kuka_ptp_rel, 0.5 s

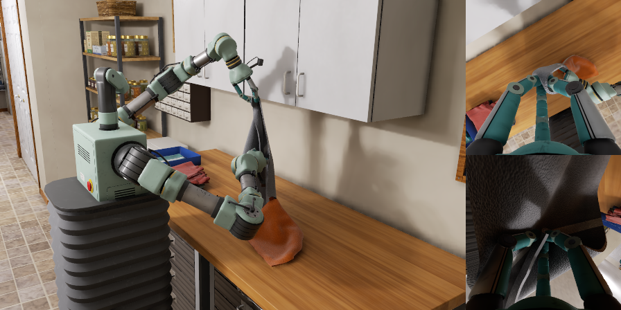R joints 54 42 -52 118 -160 47 114, 615 -81 253, 77 61 -18, -62 78 0, 6, tips 0 -13 147, 7 4 147, -10 6 147. L joints 123 0 -77 54 -124 115 -70, 588 -63 500, 45 -21 -87, -5 -98 21, 0, tips 0 9 148, 7 -4 148, -3 -6 147. Torso joints 481. Base. Camera -417 -1452 765, 53 80 -28, 84 -55 1

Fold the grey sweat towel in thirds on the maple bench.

R: GRIP(0.0)
R: SET_thumb({thumb_x 0.0, thumb_y 3.3, thumb_z -0.5})
R: SET_index({index_x -2.3, index_y -1.4, index_z -0.1})
R: SET_middle({middle_x 5.2, middle_y -3.1, middle_z 0.0})
L: GRIP(30.8)
